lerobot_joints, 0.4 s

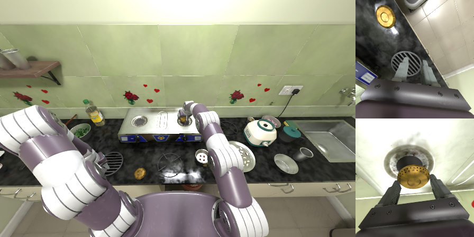R joints -12 65 7 50 1 30 -1, 709 -48 178, 47 11 -88, -21 98 1, 77. L joints 46 21 19 122 1 14 -2, 283 420 183, 5 5 -100, -72 69 0, 34. Torso joints 803. Base. Head 0 46. Camera 24 2 861, 70 0 -72, 0 -100 0
{"right_j1.pos": -12.0, "right_j2.pos": 65.4, "right_j3.pos": 6.5, "right_j4.pos": 49.8, "right_j5.pos": 1.1, "right_j6.pos": 29.6, "right_j7.pos": -1.1, "right_grip.pos": 82, "left_j1.pos": 46.3, "left_j2.pos": 21.0, "left_j3.pos": 19.1, "left_j4.pos": 121.9, "left_j5.pos": 1.3, "left_j6.pos": 13.7, "left_j7.pos": -1.6, "left_grip.pos": 36, "t1.pos": 803.3, "forward.pos": 0.0, "left.pos": 0.0, "turn_left.pos": 0.0, "pan.pos": 0.0, "tilt.pos": 45.7}

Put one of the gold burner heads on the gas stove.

{"right_j1.pos": -11.6, "right_j2.pos": 62.8, "right_j3.pos": 11.7, "right_j4.pos": 55.1, "right_j5.pos": 0.6, "right_j6.pos": 16.3, "right_j7.pos": -0.5, "right_grip.pos": 71, "left_j1.pos": 46.3, "left_j2.pos": 21.1, "left_j3.pos": 19.1, "left_j4.pos": 121.9, "left_j5.pos": 1.3, "left_j6.pos": 13.7, "left_j7.pos": -1.6, "left_grip.pos": 36, "t1.pos": 803.4, "forward.pos": 0.0, "left.pos": -0.2, "turn_left.pos": 0.0, "pan.pos": -0.2, "tilt.pos": 45.7}
